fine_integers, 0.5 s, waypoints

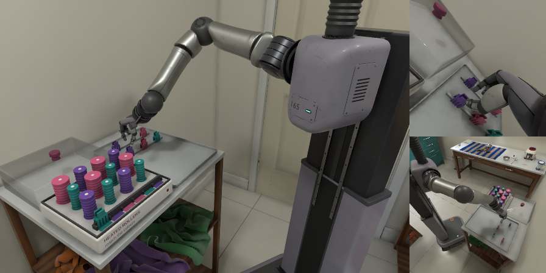R 483 -442 79, 7 -11 -99, 53 -84 13, 11, tips 13 22 104, 13 56 106, 5 37 62, -8 34 55. Base. Camera 610 445 521, -39 -80 -45, -90 44 1
48283,-44214,7906,28912,8443,587,1142,1283,2233,10429,1263,5602,10565,550,3668,6233,-824,3379,5521,0,0,0

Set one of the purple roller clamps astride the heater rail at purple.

48233,-44588,5368,28858,8420,577,1145,1296,2226,10427,1255,5614,10563,542,3697,6182,-826,3373,5509,6,-14,4
